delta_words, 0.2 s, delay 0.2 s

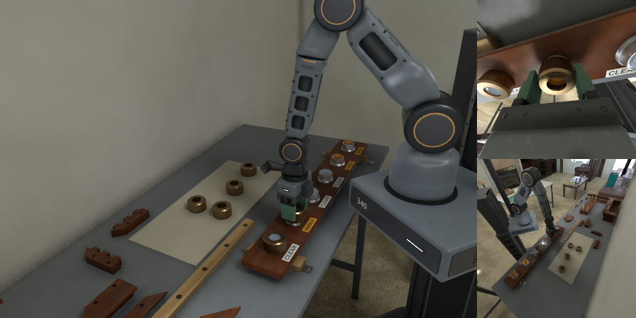R 114 596 868, 0 100 0, 58 0 82, 57. Base. Camera 1474, -3 45 89, 100 6 0

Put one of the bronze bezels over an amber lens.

R down 9 close 6 B500500500
